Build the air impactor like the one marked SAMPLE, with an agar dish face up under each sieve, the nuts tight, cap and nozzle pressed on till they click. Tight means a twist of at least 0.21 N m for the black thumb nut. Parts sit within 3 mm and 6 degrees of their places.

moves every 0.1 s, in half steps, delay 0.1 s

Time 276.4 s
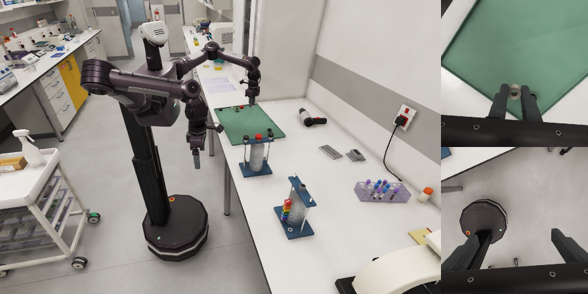C537 R477654436500600500491500400110e404564425 L553676607500600500564500577019e485592634

L510430436500502500500e518448440
L508440448e513456444
L505458464e510472458
L502472478
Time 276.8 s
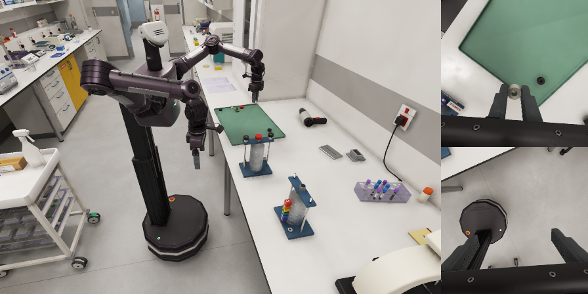C537 R477654435500600500491500400110e404564425 L555663595500600501565500576019e487582624

hold
L498496501
hold
hold
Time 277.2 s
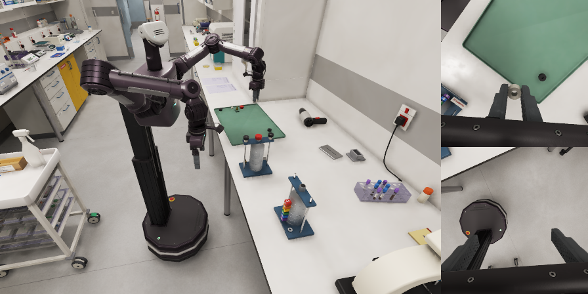C537 R477654435500600500491500400110e404564425 L556662593500600500565500576019e487581623

hold
L496500501
B502498497
B506493489
B513485477
B520477464
